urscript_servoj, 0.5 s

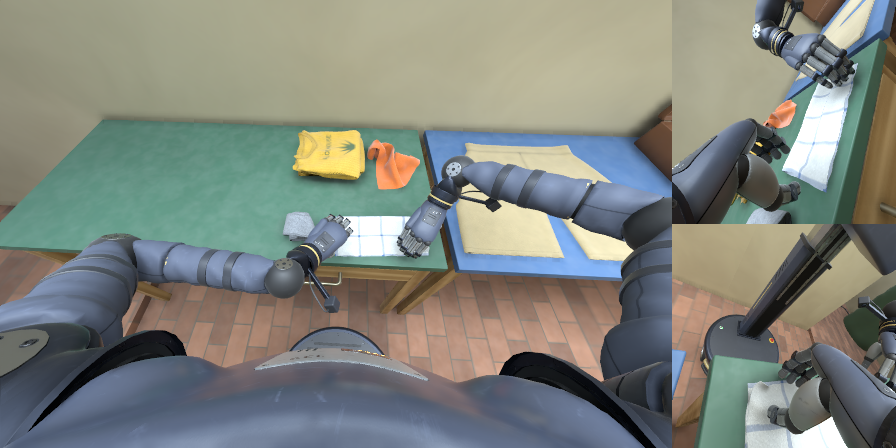R joints 74 48 -99 91 118 -80 -115, 412 -208 827, -1 7 -100, -86 50 4, 39, tips 15 20 125, 21 75 126, 4 74 125, -12 75 122, -27 77 109. L joints 46 39 -95 131 -20 -68 61, 403 14 859, 50 -6 -87, -64 65 -41, 40, tips 15 -19 124, 21 -74 126, 4 -75 125, -13 -75 122, -28 -77 109. Torso joints 699. Base. Head 3 58. Camera 119 3 1395, 53 3 -85, 5 -100 0
servoj([1.2907, 0.8335, -1.7286, 1.5871, 2.0529, -1.3976, -2.0135]) # right
rq_move(150) # right
set_thumb([0.015, 0.020, 0.125]) # right
set_index([0.021, 0.075, 0.126]) # right
set_middle([0.004, 0.074, 0.125]) # right
set_ring([-0.012, 0.075, 0.122]) # right
set_little([-0.027, 0.077, 0.109]) # right
servoj([0.7965, 0.6741, -1.6656, 2.2934, -0.3441, -1.1816, 1.0656]) # left
rq_move(148) # left
set_thumb([0.015, -0.019, 0.124]) # left
set_index([0.021, -0.074, 0.126]) # left
set_middle([0.004, -0.075, 0.125]) # left
set_ring([-0.013, -0.075, 0.122]) # left
set_little([-0.028, -0.077, 0.109]) # left
set_torso([0.699])
set_base([0.000, 0.000, 0.0000])
set_head([0.0519, 1.0139])

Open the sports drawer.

servoj([1.2796, 0.8507, -1.7398, 1.6033, 2.0609, -1.4188, -1.9993]) # right
rq_move(151) # right
servoj([0.7799, 0.7520, -1.6064, 2.3593, -0.2691, -1.1287, 1.2291]) # left
rq_move(147) # left
set_base([0.000, 0.000, -0.0003])
set_head([0.0490, 1.0137])
